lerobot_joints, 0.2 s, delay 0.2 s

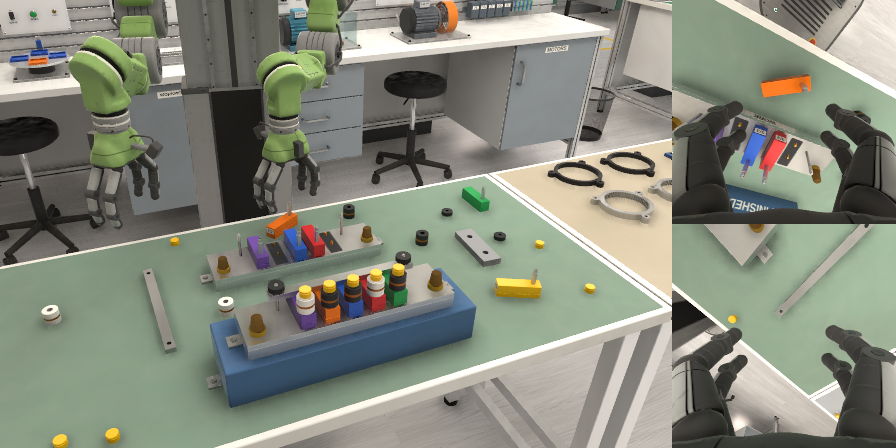R joints 2 -25 82 54 56 -144 84, 467 -217 165, 0 -1 -100, 87 -50 0, 93, tips 18 -55 146, 18 55 146, -18 54 146, -18 -54 147. L joints -22 -46 78 71 46 -129 12, 363 83 99, 1 0 -100, -56 83 0, 93, tips 18 54 147, 18 -54 147, -18 -54 146, -18 54 147. Torso joints 771. Base. Camera 1433 -18 680, -84 16 -52, 19 98 0
{"right_j1.pos": 2.3, "right_j2.pos": -25.4, "right_j3.pos": 82.4, "right_j4.pos": 53.6, "right_j5.pos": 55.7, "right_j6.pos": -143.5, "right_j7.pos": 83.9, "right_grip.pos": 74, "right_thumb_x.pos": 18.3, "right_thumb_y.pos": -54.7, "right_thumb_z.pos": 146.5, "right_index_x.pos": 18.4, "right_index_y.pos": 54.7, "right_index_z.pos": 146.3, "right_middle_x.pos": -18.4, "right_middle_y.pos": 54.4, "right_middle_z.pos": 146.5, "right_ring_x.pos": -18.4, "right_ring_y.pos": -54.4, "right_ring_z.pos": 146.7, "left_j1.pos": -22.3, "left_j2.pos": -46.5, "left_j3.pos": 78.2, "left_j4.pos": 71.2, "left_j5.pos": 45.7, "left_j6.pos": -128.6, "left_j7.pos": 12.3, "left_grip.pos": 74, "left_thumb_x.pos": 18.1, "left_thumb_y.pos": 54.5, "left_thumb_z.pos": 147.1, "left_index_x.pos": 18.4, "left_index_y.pos": -54.4, "left_index_z.pos": 147.0, "left_middle_x.pos": -18.4, "left_middle_y.pos": -54.4, "left_middle_z.pos": 146.1, "left_ring_x.pos": -18.4, "left_ring_y.pos": 54.5, "left_ring_z.pos": 146.8, "t1.pos": 771.0, "forward.pos": 0.0, "left.pos": 0.0, "turn_left.pos": 0.0}

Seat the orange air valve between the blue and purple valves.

{"right_j1.pos": 2.3, "right_j2.pos": -25.3, "right_j3.pos": 82.3, "right_j4.pos": 53.6, "right_j5.pos": 55.7, "right_j6.pos": -143.5, "right_j7.pos": 83.9, "right_grip.pos": 74, "right_thumb_x.pos": 18.3, "right_thumb_y.pos": -54.4, "right_thumb_z.pos": 146.5, "right_index_x.pos": 18.4, "right_index_y.pos": 54.8, "right_index_z.pos": 146.3, "right_middle_x.pos": -18.4, "right_middle_y.pos": 54.7, "right_middle_z.pos": 146.4, "right_ring_x.pos": -18.4, "right_ring_y.pos": -54.7, "right_ring_z.pos": 146.6, "left_j1.pos": -22.4, "left_j2.pos": -47.8, "left_j3.pos": 75.6, "left_j4.pos": 71.5, "left_j5.pos": 42.5, "left_j6.pos": -122.9, "left_j7.pos": 17.9, "left_grip.pos": 74, "left_thumb_x.pos": 18.1, "left_thumb_y.pos": 54.3, "left_thumb_z.pos": 147.1, "left_index_x.pos": 18.4, "left_index_y.pos": -54.7, "left_index_z.pos": 147.3, "left_middle_x.pos": -18.4, "left_middle_y.pos": -54.3, "left_middle_z.pos": 147.0, "left_ring_x.pos": -18.4, "left_ring_y.pos": 55.1, "left_ring_z.pos": 146.7, "t1.pos": 771.0, "forward.pos": -0.1, "left.pos": 0.1, "turn_left.pos": 0.0}
